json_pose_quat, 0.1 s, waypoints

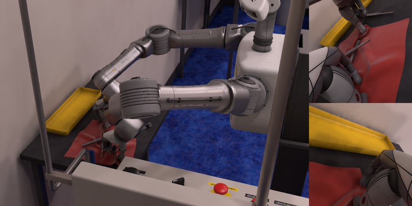R 648 56 7, 0 -1 -100, 73 -68 0, 12, tips 17 32 122, 18 72 125, 7 47 80, -11 43 71. L 525 229 4, 1 -1 -100, -84 54 -1, 10, tips 17 -32 123, 18 -70 124, 7 -47 80, -11 -43 71. Base. Camera 49 1444 1067, 22 -81 -54, -96 -26 1
{"right": {"position": [0.648, 0.056, 0.007], "rotation": [0.002, 0.916, 0.401, -0.002], "gripper": 0.012, "thumb": [0.017, 0.032, 0.122], "index": [0.018, 0.072, 0.125], "middle": [0.007, 0.047, 0.080], "ring": [-0.011, 0.043, 0.071]}, "left": {"position": [0.525, 0.229, 0.004], "rotation": [0.001, -0.479, 0.878, -0.005], "gripper": 0.010, "thumb": [0.017, -0.032, 0.123], "index": [0.018, -0.070, 0.124], "middle": [0.007, -0.047, 0.080], "ring": [-0.011, -0.043, 0.071]}, "base": [0.000, 0.000, 0.000]}

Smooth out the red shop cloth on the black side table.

{"right": {"position": [0.649, 0.055, 0.022], "rotation": [0.001, 0.916, 0.401, -0.003], "thumb": [0.016, 0.031, 0.122], "index": [0.017, 0.073, 0.125], "middle": [0.007, 0.048, 0.079], "ring": [-0.011, 0.043, 0.070]}, "left": {"position": [0.525, 0.229, 0.002], "rotation": [0.001, -0.480, 0.877, -0.004], "gripper": 0.012, "thumb": [0.017, -0.031, 0.123], "index": [0.017, -0.073, 0.126], "middle": [0.006, -0.047, 0.078]}, "base": [0.001, 0.000, 0.000]}
